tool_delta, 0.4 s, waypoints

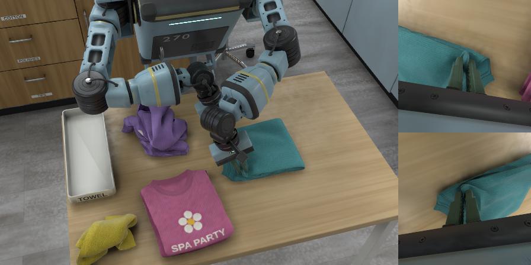R 96 1012 911, 41 89 -18, 89 -36 28, 6. L 133 1014 757, 37 93 -4, -90 35 -25, 8. Base. Camera 1828, 1 75 66, 100 -1 0

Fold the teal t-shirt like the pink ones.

R501497504497500500502 L499503503503501500499 B500500500
